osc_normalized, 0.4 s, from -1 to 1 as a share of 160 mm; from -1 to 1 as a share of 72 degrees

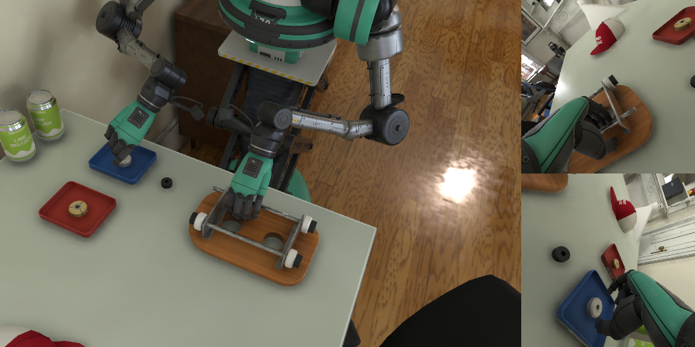R 430 -209 44, 5 -46 -89, 100 9 1, 31, tips 15 15 124, 15 79 125, 6 43 74, -10 40 66, -22 39 60. L 440 102 33, 0 -2 -100, -100 0 0, 23, tips 15 -28 125, 21 -67 126, 4 -65 126, -12 -66 122, -28 -68 109. Camera 1058 320 837, -66 -19 -73, -38 92 10

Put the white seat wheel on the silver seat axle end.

[-0.025, -0.009, -0.083, 0.000, 0.000, 0.000, 0.37, 0.000, 0.000, 0.000, 0.000, 0.000, 0.000, 0.000, 0.000, 0.000, 0.000, 0.000, 0.000, 0.000, 0.000, 0.000, 0.000, 0.000, 0.000, 0.000, 0.000, 0.000, 0.34, 0.000, 0.000, 0.000, -0.003, 0.007, -0.002, 0.000, 0.000, 0.000, 0.000, 0.000, 0.000, 0.000, 0.000, 0.000]
